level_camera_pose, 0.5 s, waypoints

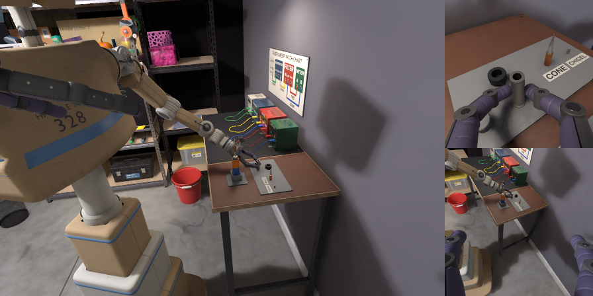R -169 78 261, 41 55 73, 90 -11 -42, 126, tips 0 -74 146, 0 74 147. L 125 597 907, 79 49 -37, -42 0 -91, 13, tips 0 14 147, 0 -16 147. Base. Camera 1468, -3 48 88, 100 7 0
R458519315541555573590489458126t500500500i500500500 L531649477579549463458500409013t500500500i500500500 B500500500

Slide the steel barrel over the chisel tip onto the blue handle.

L531641477579548463458499409000t500487494i500519491 B500499500
